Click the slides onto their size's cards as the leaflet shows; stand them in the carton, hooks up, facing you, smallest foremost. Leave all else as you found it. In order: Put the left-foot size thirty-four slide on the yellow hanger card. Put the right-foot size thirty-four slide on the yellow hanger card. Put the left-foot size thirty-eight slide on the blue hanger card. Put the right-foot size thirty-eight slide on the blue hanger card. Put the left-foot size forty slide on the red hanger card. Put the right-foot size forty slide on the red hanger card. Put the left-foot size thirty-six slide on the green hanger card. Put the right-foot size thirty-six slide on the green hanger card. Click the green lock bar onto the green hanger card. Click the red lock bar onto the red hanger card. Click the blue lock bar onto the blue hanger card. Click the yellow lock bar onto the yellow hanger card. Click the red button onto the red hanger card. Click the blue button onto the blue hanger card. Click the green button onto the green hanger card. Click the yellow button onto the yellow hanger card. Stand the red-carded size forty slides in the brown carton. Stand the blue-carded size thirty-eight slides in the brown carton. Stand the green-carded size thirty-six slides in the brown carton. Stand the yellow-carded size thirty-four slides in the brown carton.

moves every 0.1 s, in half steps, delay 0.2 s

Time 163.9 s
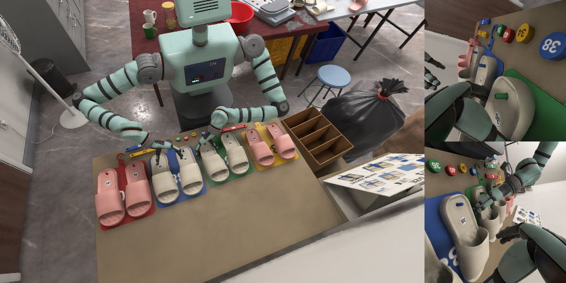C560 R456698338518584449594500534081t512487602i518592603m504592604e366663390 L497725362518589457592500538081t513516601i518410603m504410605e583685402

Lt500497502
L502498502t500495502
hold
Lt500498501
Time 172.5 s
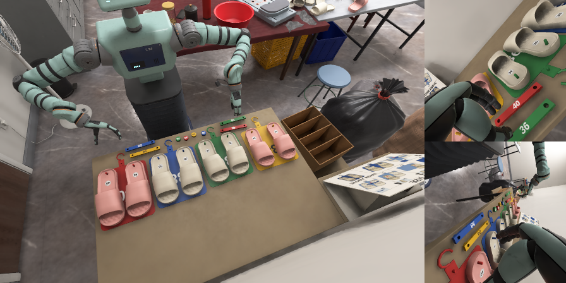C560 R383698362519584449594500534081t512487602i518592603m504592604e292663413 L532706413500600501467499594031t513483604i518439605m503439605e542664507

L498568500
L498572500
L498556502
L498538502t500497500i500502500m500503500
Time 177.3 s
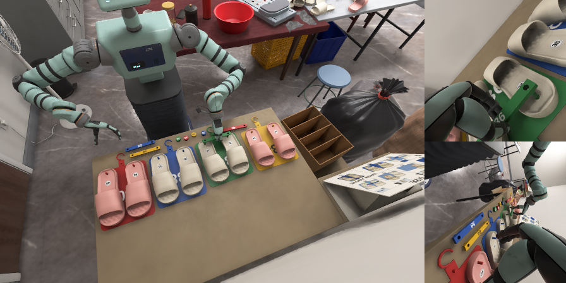C560 R383698362519584449594500534081t512487602i518592603m504592604e292663413 L509715377499600500469500595013t513476605i517450605m504451606e536685465

L498504502500498500500
L498510502
L500514502500498500500
L500514502
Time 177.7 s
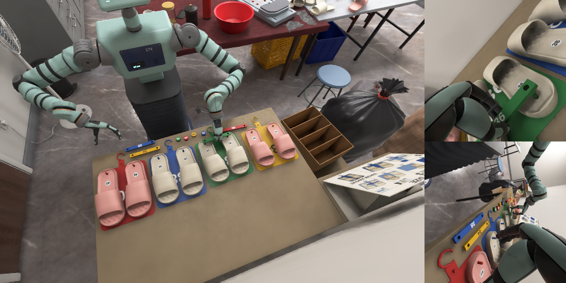C560 R383698362519584449594500534081t512487602i518592603m504592604e292663413 L508716377499600500468500595013t513476605i517450605m504451606e536685465

L500508502
L500502502
hold
hold
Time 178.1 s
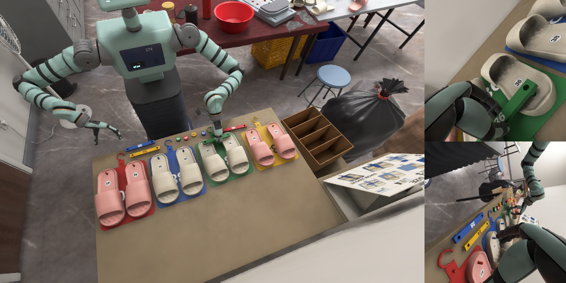C560 R383698362519584449594500534081t512487602i518592603m504592604e292663413 L509718377499600500468500595013t513476605i517450605m504451606e535686465

L498504502t500489497i500506498m500505498
L498508502t500496499i500502499m500502499
L499504504t500501500i500499500m500499500
L499498506t500501500i500499500
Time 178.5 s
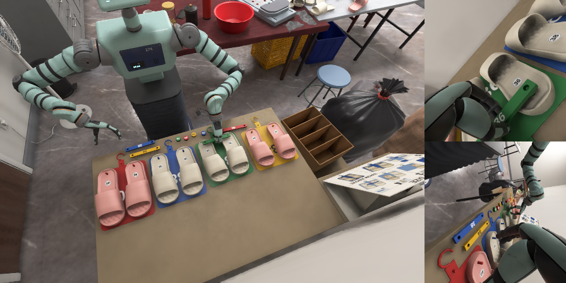C560 R383698362519584449594500534081t512487602i518592603m504592604e292663413 L508719377499600500468500595013t513476605i517450605m504451606e535687466

L501498506t500502500i500498500m500498500
L501496504t500502500i500498500m500498500
L500484502t500505500i500494500m500493500
L500474502t500494499i500502500m500504499
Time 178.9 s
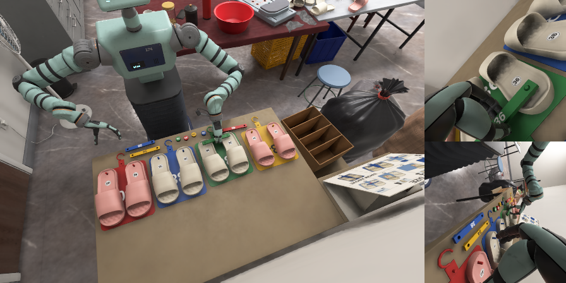C560 R383698362519584449594500534081t512487602i518592603m504592604e292663413 L508720378499600500468500595017t513478605i517448605m504449606e535687466

L500480502t500491499i500504500m500506499
L500488502t500492499i500504500m500506499
Lt500494500i500505500m500505500
Lt500496500i500505500m500505500
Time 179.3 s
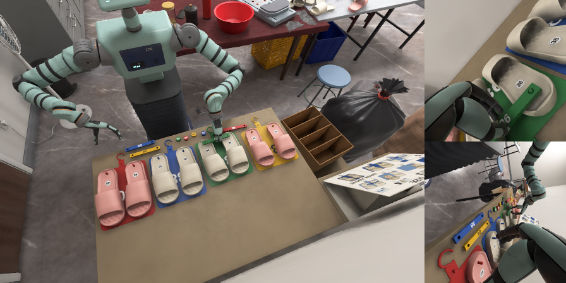C560 R383698362519584449594500534081t512487602i518592603m504592604e292663413 L508716378500600500468500595012t513474604i517449605m504451605e535686466

hold
L498500502t499496500i500505500m500505500
L498514502t499496500i500505500m500503500
L500528502t500496500
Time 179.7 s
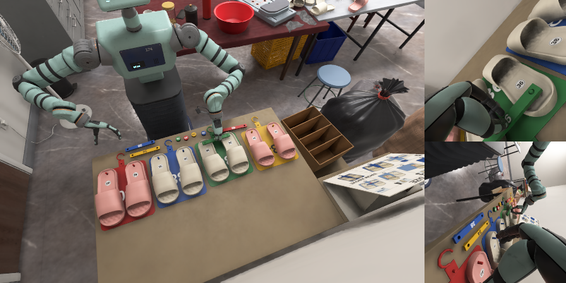C560 R383698362519584449594500534081t512487602i518592603m504592604e292663413 L508716378500600500468500595002t513470604i517454605m504456605e535686466

L501526504t500495500
Lt500496499i500504499m500501500
Lt501492497i500508497m500503499
Lt501487495i499512496m500504498
